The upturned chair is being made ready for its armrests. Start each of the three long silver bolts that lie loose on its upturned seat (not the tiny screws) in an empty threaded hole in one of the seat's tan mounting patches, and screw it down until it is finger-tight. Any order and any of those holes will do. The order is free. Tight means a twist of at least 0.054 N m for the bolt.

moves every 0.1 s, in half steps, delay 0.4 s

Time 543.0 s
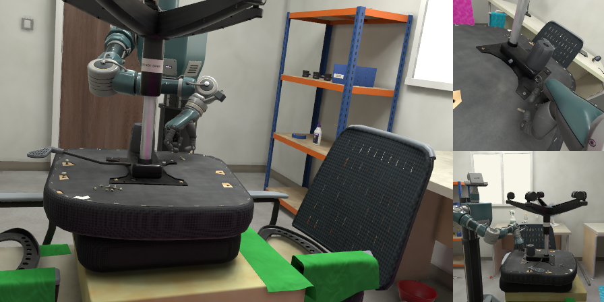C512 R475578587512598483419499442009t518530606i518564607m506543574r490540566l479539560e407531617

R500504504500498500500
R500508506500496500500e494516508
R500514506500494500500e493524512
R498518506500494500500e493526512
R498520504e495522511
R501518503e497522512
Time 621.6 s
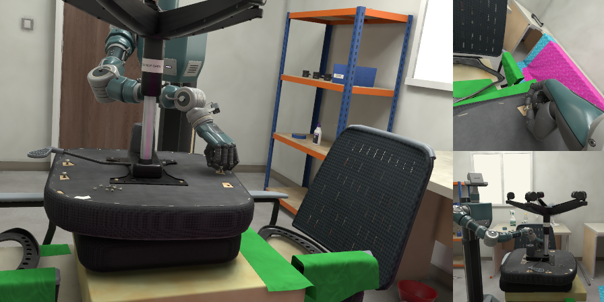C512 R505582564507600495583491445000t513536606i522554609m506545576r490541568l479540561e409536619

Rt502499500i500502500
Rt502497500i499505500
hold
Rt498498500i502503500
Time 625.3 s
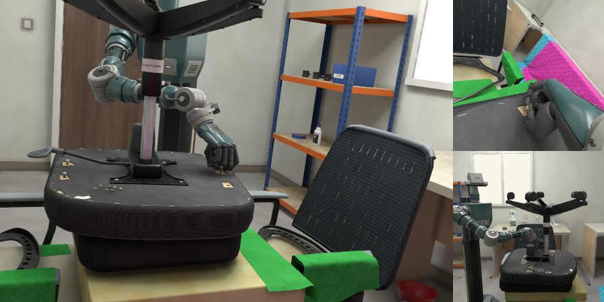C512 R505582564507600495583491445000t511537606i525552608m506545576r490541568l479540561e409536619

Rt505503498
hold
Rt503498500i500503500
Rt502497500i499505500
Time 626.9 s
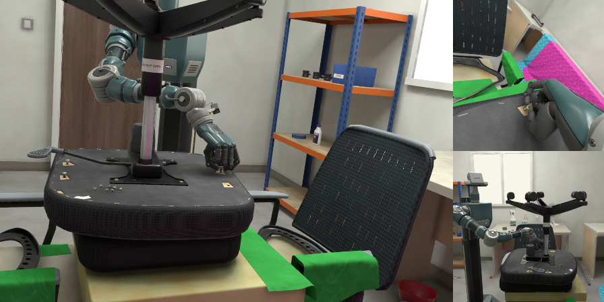C512 R505582564507600495583491445000t510537605i525553608m506545576r490541568l479540561e409536620

Rt505502498i496498498
Rt505502498
Rt506502498i497497498
hold
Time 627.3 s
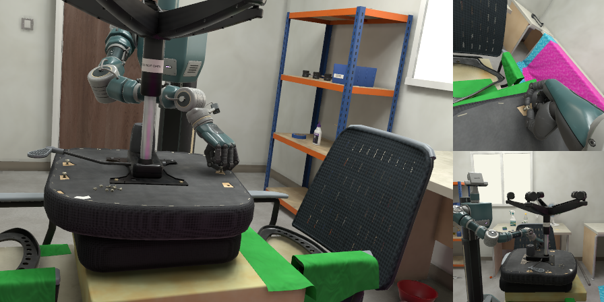C512 R505582564507600495583491445000t512537606i523553608m506545576r490541568l479540561e409536619

Rt505503499
Rt503498500i499501500
Rt502497500i499505500
Rt502497500i499505500
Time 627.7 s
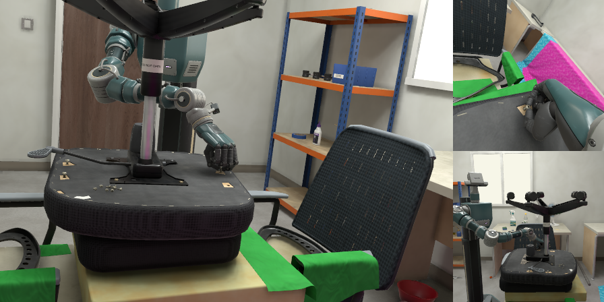C512 R505582564507600495583492444000t516536606i519554608m506545576r490541568l479540561e409536619

Rt499498500i502504500
Rt494500500i505501500
Rt491501500i508498500
Rt491502500i507497500
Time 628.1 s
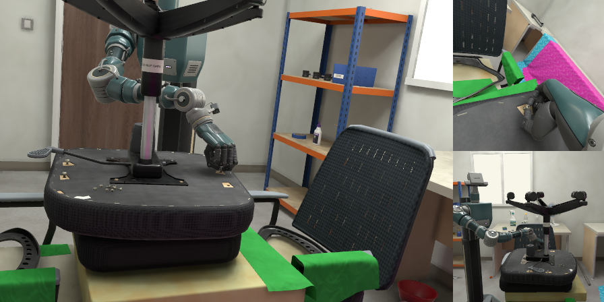C512 R505582564507600495583491445004t518533606i518558608m506545576r490541568l479540561e409536620

Rt495503500i503496500
Rt500505500i499494499
Rt504506499i496493498
Rt505505499
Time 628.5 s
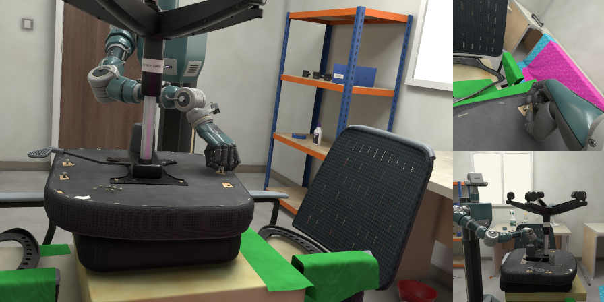C512 R505582564507600495583491445003t509533606i527557608m506545576r490541568l479540561e409536620

Rt504503499
Rt504502499
Ri497497498
Rt505501499
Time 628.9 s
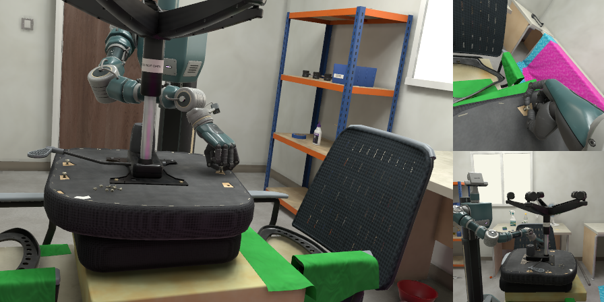C512 R505582564507600495583491445000t511538606i525552608m506545576r490541568l479540561e409536620

Ri496498498
Rt506502498
Ri497497498
Rt505503498
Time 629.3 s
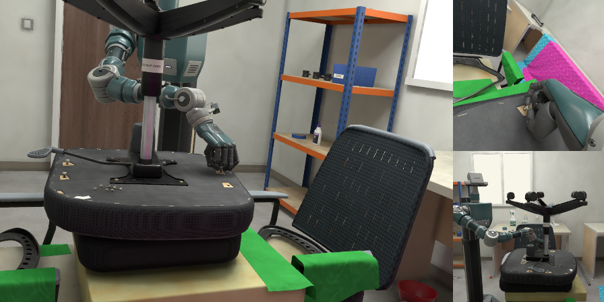C512 R505582564507600495583491445000t513536606i523553608m506545576r490541568l479540561e409536619

Rt503499500i499501500
Rt502498500i499503500
Rt502497500i499505500
Rt500498500i500504500
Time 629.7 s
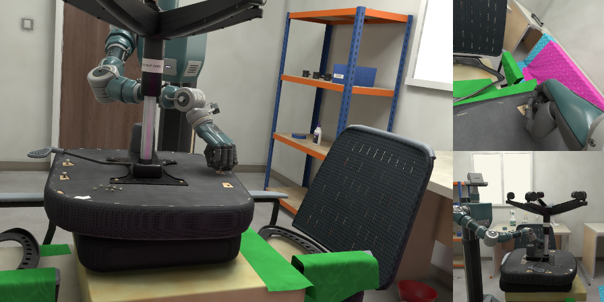C512 R505583564507600495583492444000t516535606i519554608m506545576r490541568l479540561e409536619

Rt497499500i504502500
Rt492501500i507499500
Rt490502500i508497500
Rt493502500i505496500
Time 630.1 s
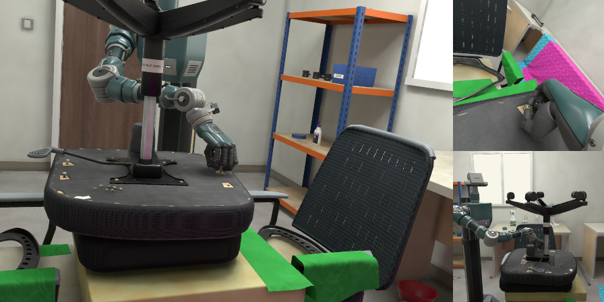C512 R505582564507600495583491445004t518532606i518558608m506545576r490541568l479540561e409536620

Rt499503499i501495499
Rt503505499i497494499
Rt505506499i496494498
hold
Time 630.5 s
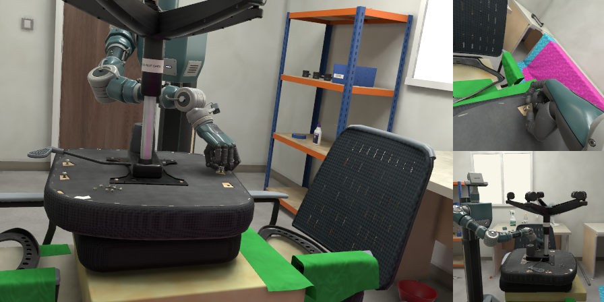C512 R505582564507600495583491445002t508534606i527556608m506545576r490541568l479540561e409536620

Rt504503499
Rt504502499i498497498
Rt505501499i497498498
Ri496498498
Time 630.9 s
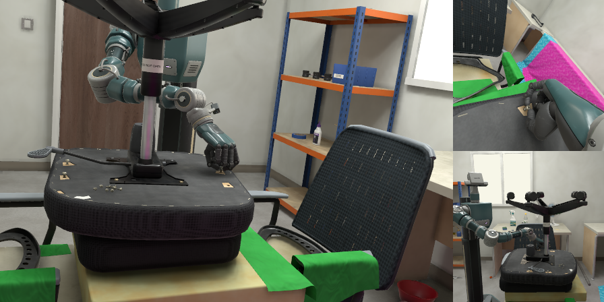C512 R505582564507600495583491445000t511538606i525552608m506545576r490541568l479540561e409536620

Rt505502498
Rt505502498i497497498
Rt505503498
hold
Rt502498500i499502500
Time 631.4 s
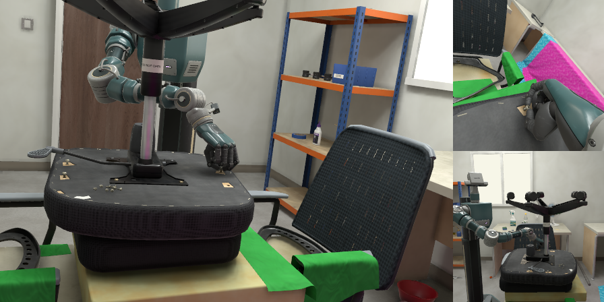C512 R505582564507600495583491445000t514536606i522554608m506545576r490541568l479540561e409536619

Rt502497500i499505500
Rt502497500
Rt498498500i502503500
Rt494500500i506500500
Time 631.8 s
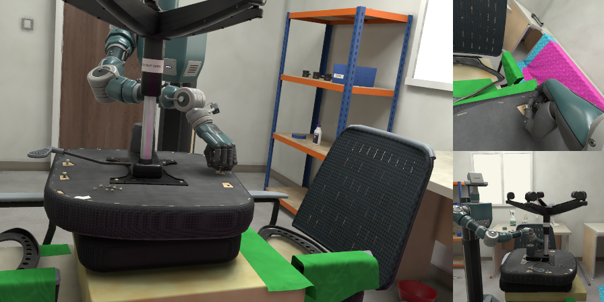C512 R505582564507600495583491444000t517535605i519554608m506545576r490541568l479540561e409536619

Rt491502500i509498500
R499500502t492502500i507497500
Rt496503500i502496500
Rt501505500i498494499
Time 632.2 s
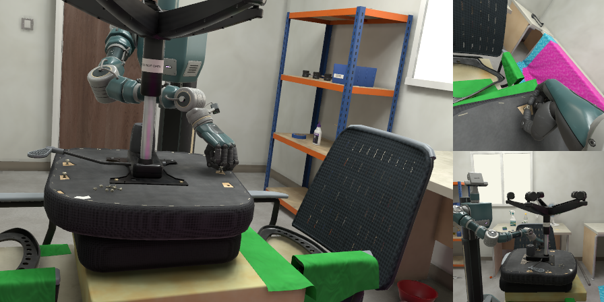C512 R505582564507600495583491445005t517532606i520559608m506545576r490541568l479540561e409536620

Rt504506499i496493498
Rt505504499
hold
Rt504502499i497497498
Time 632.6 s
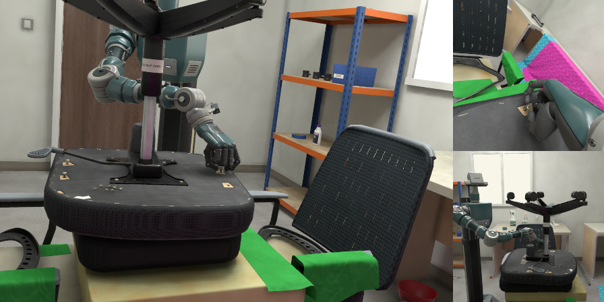C512 R505582564507600495583491445000t508535606i527555608m506545576r490541568l479540561e409536620

Rt504502499
Rt504502499i496498498
Rt505502499
Rt506502498i497497498
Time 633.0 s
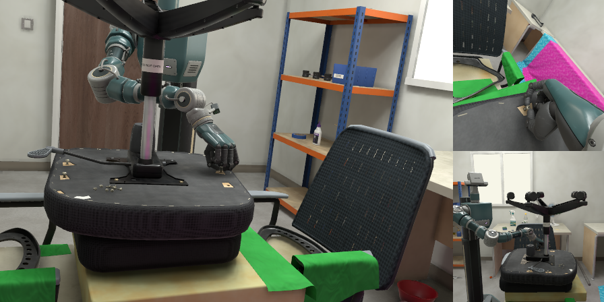C512 R505583564507600495583491445000t512537606i524553608m506545576r490541568l479540561e409536620

Ri498497498
Rt505503498
Rt502499500i499501500
Rt502498500i499504500
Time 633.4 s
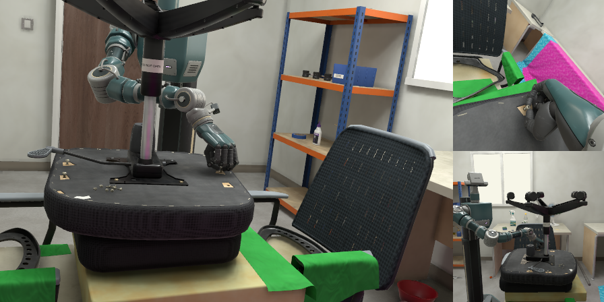C512 R505583564507600495583491445000t515536606i521554608m506545576r490541568l479540561e409536620

Rt502497500i499505500
Rt500498500i501504500
Rt496499500i505501500
Rt492501500i508498500
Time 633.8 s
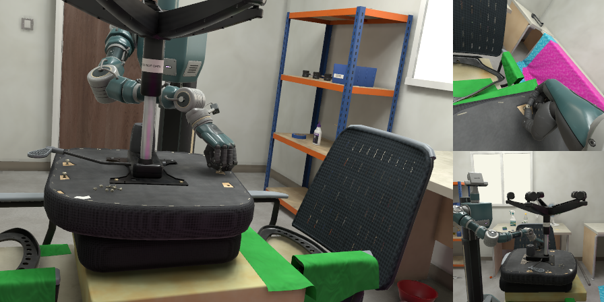C512 R505583564507600495583491445001t517534606i519556608m506545576r490541568l479540561e409536620

Rt491502500i508497500
Rt494503500i504496500
Rt499504499i500495499
Rt503506499i496494498
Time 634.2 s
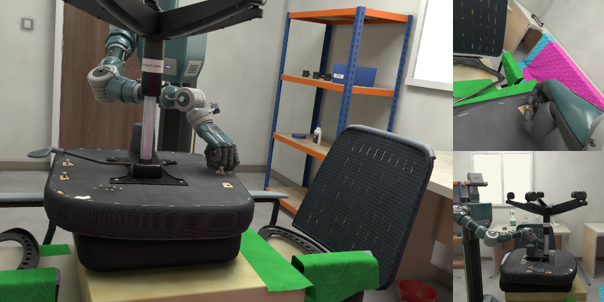C512 R505582564507600495583491445005t514532606i523559608m506545576r490541568l479540561e409536620

Rt504506499i496494498
Rt504503500
Rt504502499
Ri497497498
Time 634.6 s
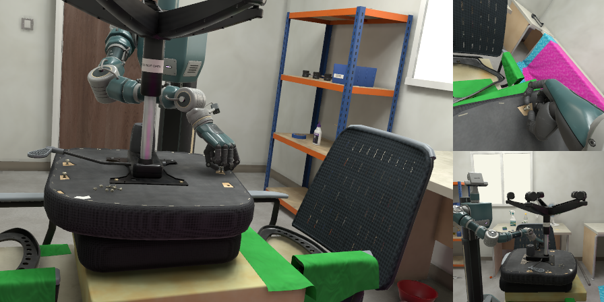C512 R505583564507600495583491445000t510537605i526553608m506545576r490541568l479540561e409536620

Rt505501499
Ri496498498
Rt506502499
Ri497497498
Rt505503498
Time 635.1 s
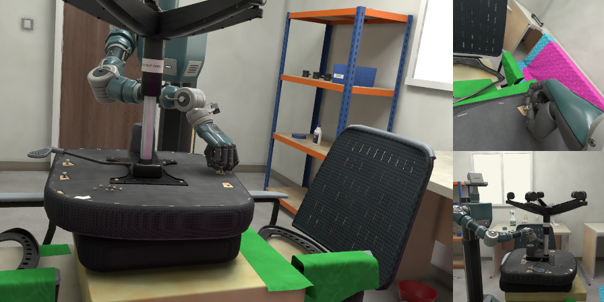C512 R505582564507600495583491445000t513536606i523553608m506545576r490541568l479540561e409536620

hold
Rt503498500i500503500
Rt502497500i499505500
Rt501497500i500505500
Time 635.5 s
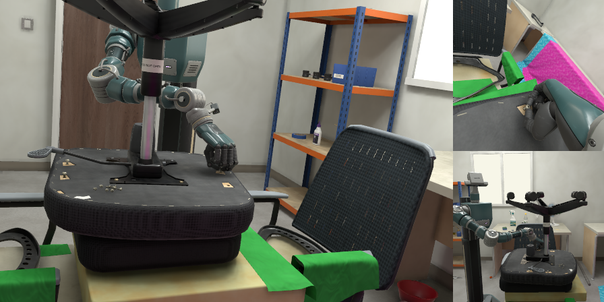C512 R505583564507600495583492444000t516535606i519554608m506545576r490541568l479540561e409536620

Rt497498500i503503500
Rt493500500i507500500
Rt490502500i508497500
Rt493503500i506496500
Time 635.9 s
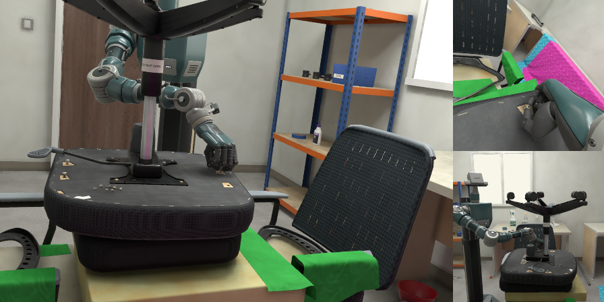C512 R505582564507600495583491445004t518532606i518558608m506545576r490541568l479540561e409536620

Rt497504499i501495499
Rt502505499i497494499
Rt505506499i496494498
hold
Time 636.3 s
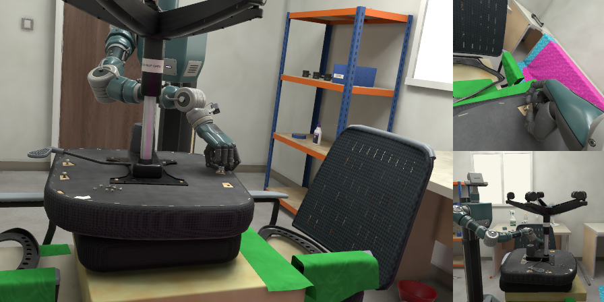C512 R505583564507600495583491445002t509533606i527557608m506545576r490541568l479540561e409536620

Rt504502499
Ri498497498
Rt504501499i497497498
Rt505501499i496498498
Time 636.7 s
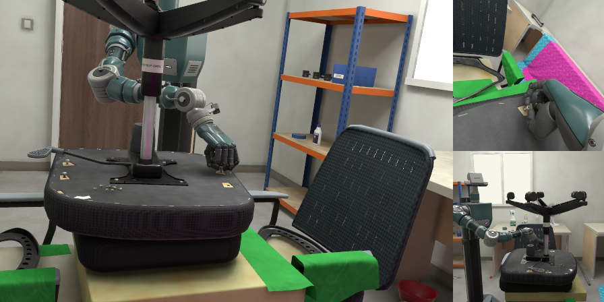C512 R505582564507600495583491445000t511538606i525552608m506545576r490541568l479540561e409536620

Rt505502499
Rt506502498i497497498
hold
Rt505503499
Rt502498500i499501500
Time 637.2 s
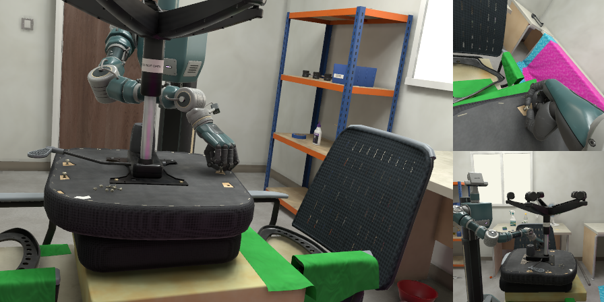C512 R505583564507600495583491445000t514536606i521554608m506545576r490541568l479540561e409536620

Rt502497500i499505500
Rt502497500i499505500
R501500503t499498500i501504500
Rt494500500i505501500
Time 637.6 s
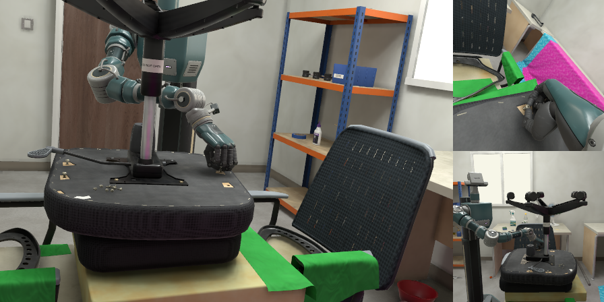C512 R505583564507600495583491444000t517535606i519554608m506545576r490541568l479540561e409536620

Rt491502500i508498500
Rt491502500i507497500
R499498502t495503500i503496500
Rt500504499i499494499
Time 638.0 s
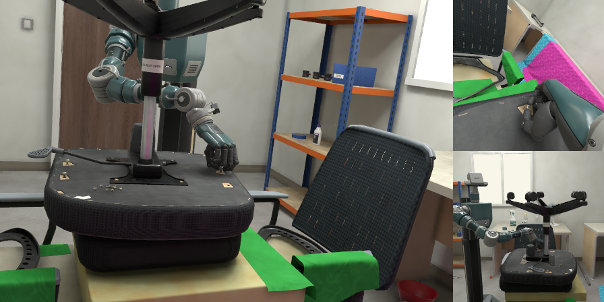C512 R505583564507600495583491445006t517532606i519559608m506545576r490541568l479540561e409536620

Rt504506499i497493498
Rt506505499i497494498
hold
Rt504502499i497497498
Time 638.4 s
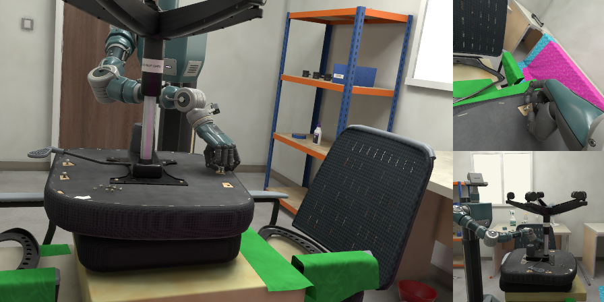C512 R505583564507600495583491445001t508534606i527556608m506545576r490541568l479540561e409536620

hold
Rt504501499i496498498
Rt505501499
Rt506502499i497497498
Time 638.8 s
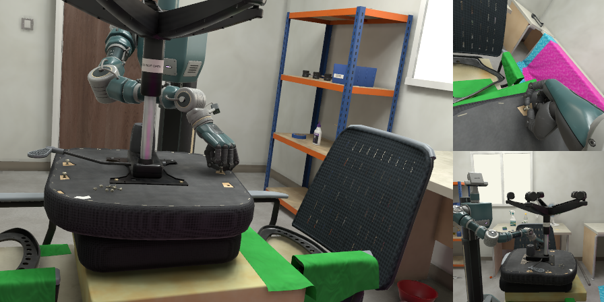C512 R505583564507600495583491445000t512538606i525552608m506545576r490541568l479540561e409536620

Ri498497498
Rt505503498
Rt503499500i499501500
Rt503498500i499503500
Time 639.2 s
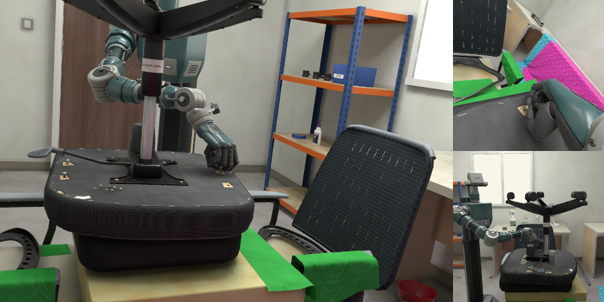C512 R505583564507600495583491445000t514536606i521554608m506545576r490541568l479540561e409536620

Rt502497500i499505500
Rt500497500i500504500
Rt496499500i503502500
Rt492501500i507499500
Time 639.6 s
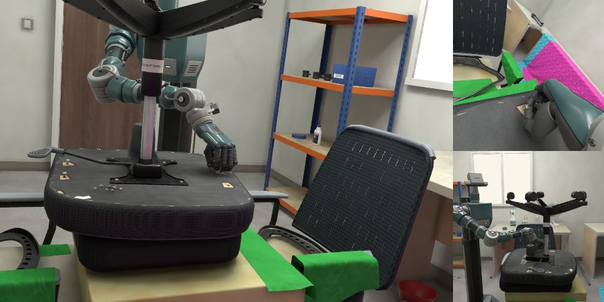C512 R505583564507600495583492444000t517535606i519555608m506545576r490541568l479540561e409536620

Rt491502500i508497500
Rt494503500i505496500
Rt499504499i501495499
Rt502505499i497494499
